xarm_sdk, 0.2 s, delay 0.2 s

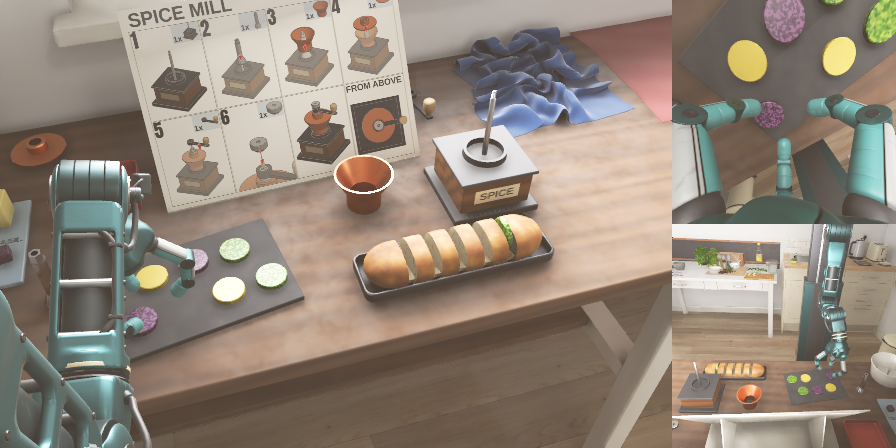R 443 -17 48, 1 -17 -99, -83 -55 8, 58, tips 0 -38 144, 32 19 143, -32 19 143. Base. Camera -111 -169 681, 71 -12 -70, -19 -98 -3
arm.set_servo_cartesian([443.3, -16.7, 48.0, 175.2, -8.5, -55.8])
arm.set_gripper_position(335)
arm.move_thumb(0.0, -37.8, 143.7)
arm.move_index(32.4, 18.7, 143.4)
arm.move_middle(-32.1, 18.5, 143.5)
base.move(0.0, 0.0, 0.0)

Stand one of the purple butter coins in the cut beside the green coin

arm.set_servo_cartesian([442.2, -16.3, 23.0, 175.2, -8.5, -55.7])
arm.set_gripper_position(333)
arm.move_thumb(0.0, -37.5, 143.1)
arm.move_index(32.4, 19.0, 143.5)
arm.move_middle(-32.3, 19.0, 143.9)
base.move(0.1, 0.0, 0.0)
